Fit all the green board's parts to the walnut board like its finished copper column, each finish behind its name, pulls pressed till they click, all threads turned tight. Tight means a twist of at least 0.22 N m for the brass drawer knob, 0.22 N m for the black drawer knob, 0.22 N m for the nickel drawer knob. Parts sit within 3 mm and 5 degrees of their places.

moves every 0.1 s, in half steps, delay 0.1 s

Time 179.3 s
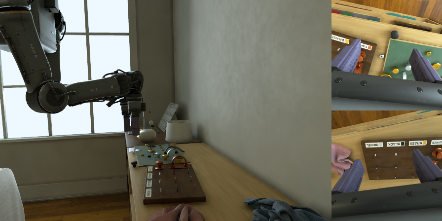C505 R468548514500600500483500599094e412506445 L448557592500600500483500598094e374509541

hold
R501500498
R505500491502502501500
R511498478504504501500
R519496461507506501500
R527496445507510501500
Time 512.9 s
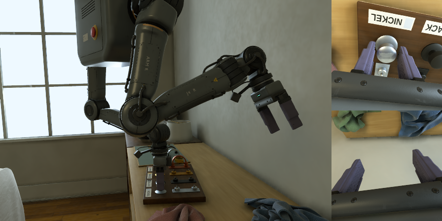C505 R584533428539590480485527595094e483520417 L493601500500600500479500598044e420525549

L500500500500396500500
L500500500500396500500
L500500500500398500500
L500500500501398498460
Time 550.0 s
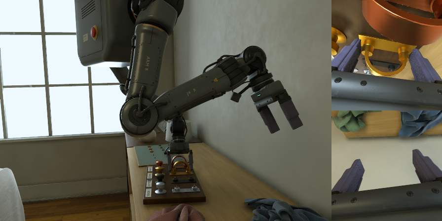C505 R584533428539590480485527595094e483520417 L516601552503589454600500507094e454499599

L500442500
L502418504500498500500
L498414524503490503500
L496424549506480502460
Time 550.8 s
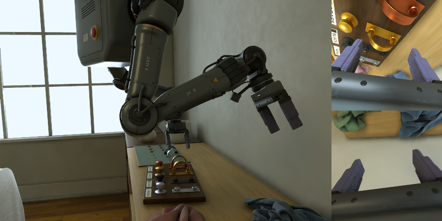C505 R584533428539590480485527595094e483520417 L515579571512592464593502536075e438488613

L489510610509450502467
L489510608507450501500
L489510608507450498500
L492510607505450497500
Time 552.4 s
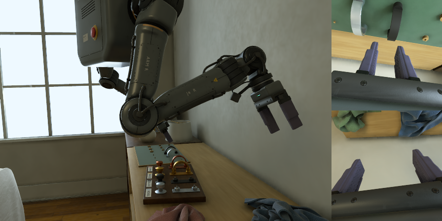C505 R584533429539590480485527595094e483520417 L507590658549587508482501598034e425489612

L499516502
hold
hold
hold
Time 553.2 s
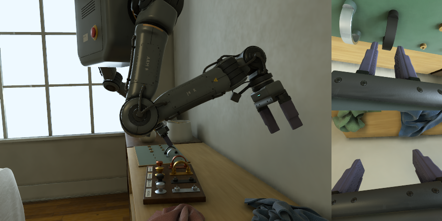C505 R584533428539590480485527595094e483520417 L507597659549587508482501598034e429492611

L509518502
L507516504
L504510501
hold
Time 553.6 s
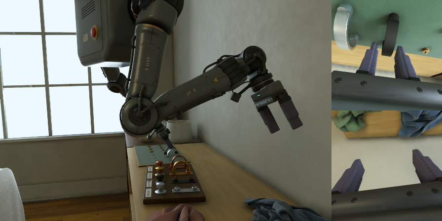C505 R584533428539590480485527595094e483520417 L509600659550586508483501598034e434493609

hold
L500500500500500500466
hold
hold
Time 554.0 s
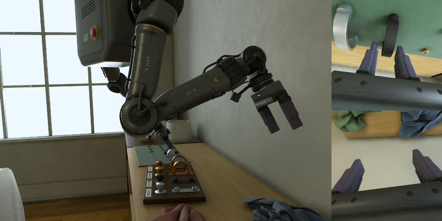C505 R584533428539590480485527595094e483520417 L508600659549587508483501598030e434493609

hold
hold
hold
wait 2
L500482500
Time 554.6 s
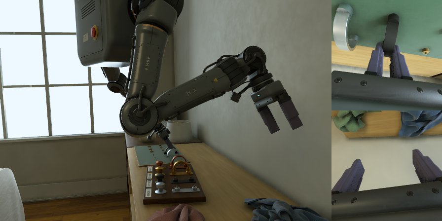C505 R584533429539590480485527595094e483520417 L508600659549587508483500598018e434493609

L501460498e461478519
L500434490e440464526
L500418474
L503422443500502500500
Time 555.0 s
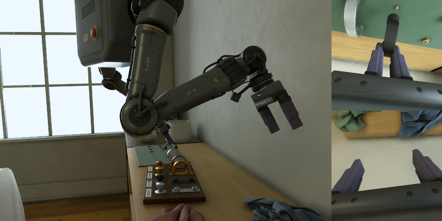C505 R584533429539590480485527595094e483520417 L509587656549587509482500598018e422487614

L507438413498504499500
L509462391498504499500
L511482382498504499500
L511492380498506499500
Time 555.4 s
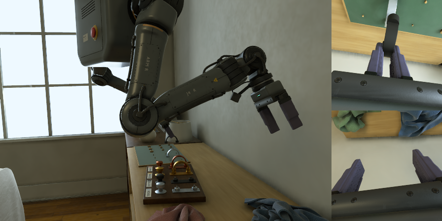C505 R584533429539590480485527595094e483520417 L510578634549587507485500599018e410483614

L510494381
L510494381498504499500e491508492
L510494381498504499500
L510492384500504500500
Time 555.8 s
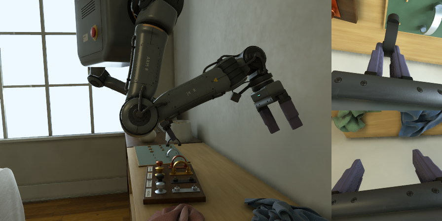C505 R584533428539590480485527595094e483520417 L512576607550586505488501599018e408486612

L510494381500506500500
L511494380
L510494381498504499500
L510494381498504499500
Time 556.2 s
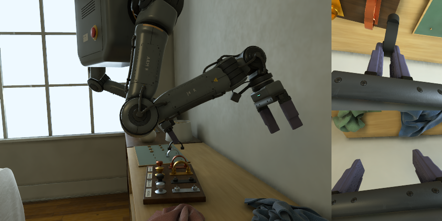C505 R584533428539590480485527595094e483520417 L515575581551586503491501600018e409493607

L509494383498504499500e521538471
L509494383498504499500e525540469
L510494381498504499500e528544463
L508494380500504500500e532544459
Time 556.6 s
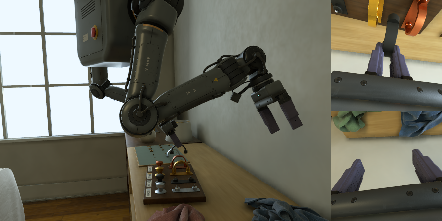C505 R584533429539590480485527595094e483520417 L517574554551586501494502600018e415503599

L509496383501504498500e538542457
L508514393500504497500e546536460
L505536409498504499500e551530464
L504550439
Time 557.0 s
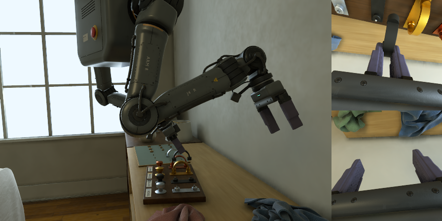C505 R584533428539590480485528595094e483520417 L518577530552586500497502600018e425511590

L503556468
L499546489
L500532497
L500514500
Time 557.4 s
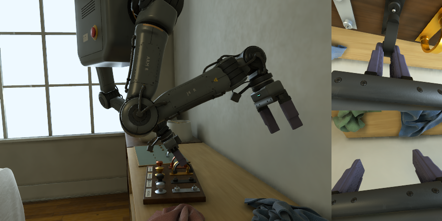C505 R584533428539590480485527595094e483520417 L519588526552585499497502600018e428514586

hold
hold
L500500500
hold
L500504500499500502500
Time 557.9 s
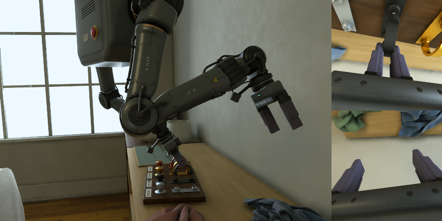C505 R584533428539590480485527595094e483520417 L519588526552586499497502600018e428514586

L500508500499500504500
L498510499
L501510498
L500510500
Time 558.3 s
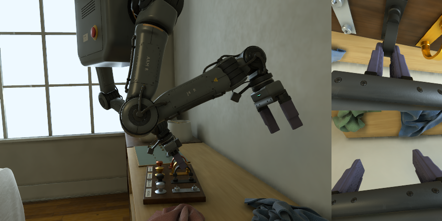C505 R584533428539590480485527595094e483520417 L519590526550587499497503600018e428514585

L500510500
L500510500
L500510500
L498510499
